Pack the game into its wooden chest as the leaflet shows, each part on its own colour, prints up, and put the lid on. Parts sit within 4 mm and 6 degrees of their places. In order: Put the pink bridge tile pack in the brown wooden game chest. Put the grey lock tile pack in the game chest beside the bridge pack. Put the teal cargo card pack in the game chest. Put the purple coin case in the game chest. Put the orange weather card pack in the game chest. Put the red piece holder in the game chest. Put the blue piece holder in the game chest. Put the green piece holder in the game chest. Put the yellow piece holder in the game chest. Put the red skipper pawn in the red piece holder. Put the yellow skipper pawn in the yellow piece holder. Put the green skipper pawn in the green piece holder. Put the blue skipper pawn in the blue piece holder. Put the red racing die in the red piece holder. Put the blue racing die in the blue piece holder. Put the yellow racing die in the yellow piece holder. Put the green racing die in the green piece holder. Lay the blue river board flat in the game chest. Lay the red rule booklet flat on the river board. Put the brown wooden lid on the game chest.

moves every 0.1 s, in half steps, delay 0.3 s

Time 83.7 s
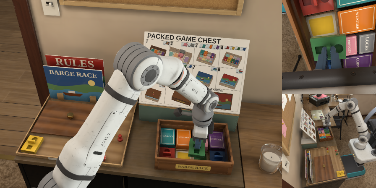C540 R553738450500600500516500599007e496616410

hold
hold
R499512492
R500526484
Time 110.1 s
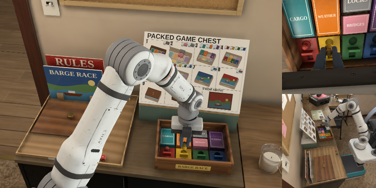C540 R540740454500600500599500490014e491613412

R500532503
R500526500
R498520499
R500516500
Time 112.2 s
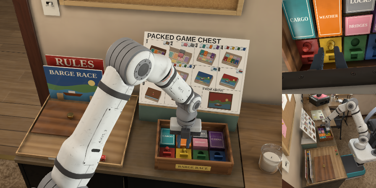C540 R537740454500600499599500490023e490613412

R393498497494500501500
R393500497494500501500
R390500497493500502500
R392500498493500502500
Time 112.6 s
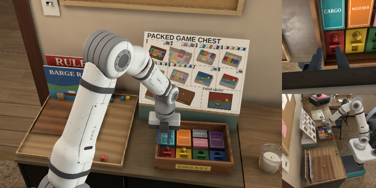C540 R517735454500600494599500490031e477606410

R393500497493500502500
R393500497493500502500
R392500498493502502500
R392500498493502502500
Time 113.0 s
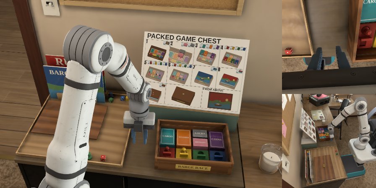C540 R494735454500599489599499490031e466603410

R392502498493500502500
R393502497493500502500
R398506496495500503500
R417514495495500503500
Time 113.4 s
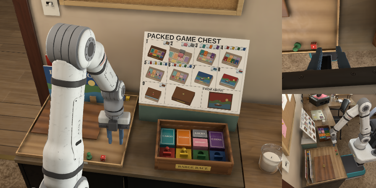C540 R471735454500599484599499489031e456601410

R443522495
R470518496
R490506500499502502500
hold
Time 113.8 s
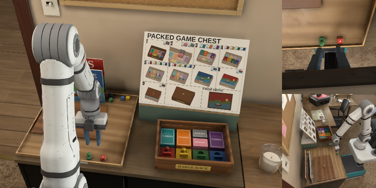C540 R451736453499598480599499490031e448602413

hold
R500516497
R501534493
R501544493
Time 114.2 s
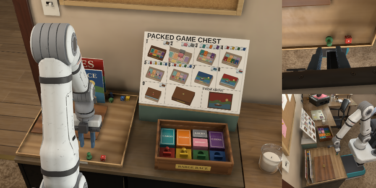C540 R447739453498598479599500489031e446603415

R501542493
R499534492502498501500
R499526494
R500514497500500500500
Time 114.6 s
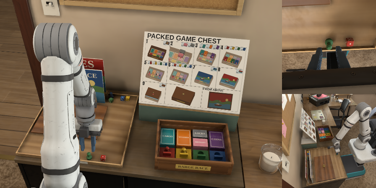C540 R447744452498598479599500489031e447605420

hold
hold
R500498500500500500470
hold
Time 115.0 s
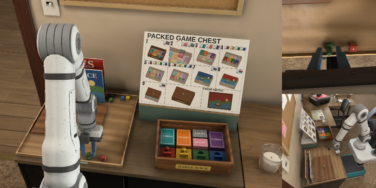C540 R447750451498598479599500490031e447608424

hold
hold
hold
hold
R500496500
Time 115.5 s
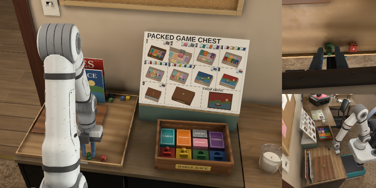C540 R447750451498598479599500490021e447608424

R500476503
R501452508
R503424515
R509408520
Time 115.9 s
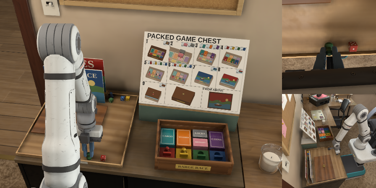C540 R447750451498598479599500490014e447608424

R531406519
R553418517
R578446511
R596474505
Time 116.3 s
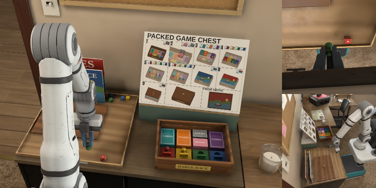C540 R448736454498598479599500490014e447602412

R606496502
R608510499
R609516498
R608516496
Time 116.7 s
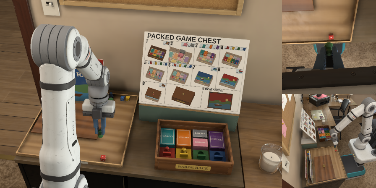C540 R463723456497598479599501489014e452599405

R608514496
R608516496
R609516498
R609516498
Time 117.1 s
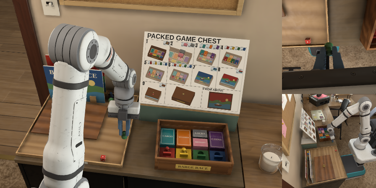C540 R485726455497598479599501489014e461601408

R608516496
R608516496
R608516496
R608516496
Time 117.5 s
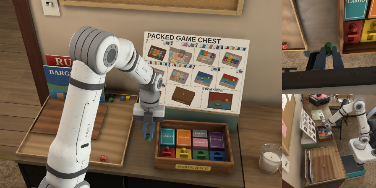C540 R508729454497598479599501489014e472605412

R607514498
R607516498
R602518497
R592522497
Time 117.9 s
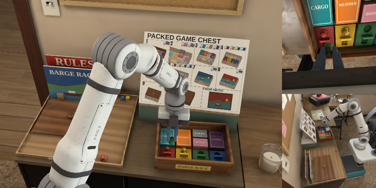C540 R530732453497598479599501489014e485612415

R567526500
R541526500
R518516499
hold
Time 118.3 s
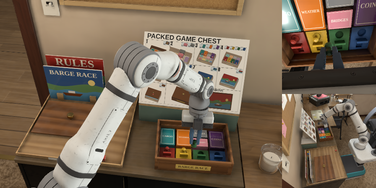C540 R551735452497598479599501489014e497620417

hold
hold
R500516500
R502530501
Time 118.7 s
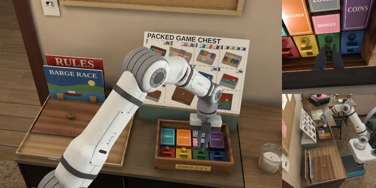C540 R557739452498598479599500490014e501624418

R500534503
R499526502
R498522499
R500516500
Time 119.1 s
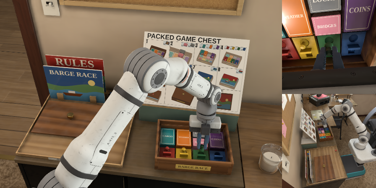C540 R557742452498598479599500490014e502625419

R500510500
hold
hold
hold
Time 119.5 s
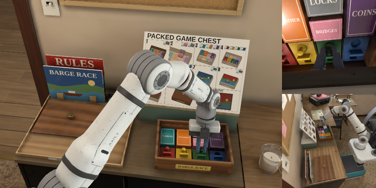C540 R557747452498598479599500490014e504628420

R500504500
R500506500500500500510
R500506500500500500508
hold
hold
